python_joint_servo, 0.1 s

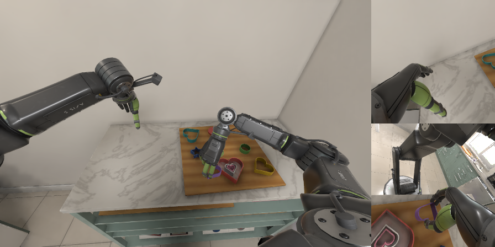R joints 47 59 -47 106 108 -95 -83, 352 -249 93, 0 0 -100, -56 83 0, 48, tips 15 15 124, 24 79 125, 6 78 125, -10 43 56, -22 41 51. L joints 97 13 -80 83 -119 89 -112, 569 -10 272, 0 0 -100, -100 0 0, 96, tips 15 12 123, 21 -106 124, 4 -106 125, -13 -107 122, -28 -104 102. Torso joints 464. Base. Camera 104 -34 584, 72 -29 -63, -37 -93 0
right.servo_j([0.816, 1.037, -0.828, 1.843, 1.890, -1.661, -1.444])
right.gripper.move(0.048)
right.move_thumb(0.015, 0.015, 0.124)
right.move_index(0.024, 0.079, 0.125)
right.move_middle(0.006, 0.078, 0.125)
right.move_ring(-0.010, 0.043, 0.056)
right.move_little(-0.022, 0.041, 0.051)
left.servo_j([1.699, 0.223, -1.399, 1.445, -2.076, 1.551, -1.959])
left.gripper.move(0.096)
left.move_thumb(0.015, 0.012, 0.123)
left.move_index(0.021, -0.106, 0.124)
left.move_middle(0.004, -0.106, 0.125)
left.move_ring(-0.013, -0.107, 0.122)
left.move_little(-0.028, -0.104, 0.102)
torso.move(0.464)
base.move(0.000, 0.000, 0.000)

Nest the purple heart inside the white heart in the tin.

right.servo_j([0.861, 1.047, -0.874, 1.781, 1.891, -1.847, -1.728])
right.gripper.move(0.033)
right.move_thumb(0.016, 0.027, 0.123)
right.move_index(0.024, 0.073, 0.125)
right.move_middle(0.006, 0.073, 0.124)
right.move_ring(-0.011, 0.043, 0.056)
right.move_little(-0.021, 0.041, 0.052)
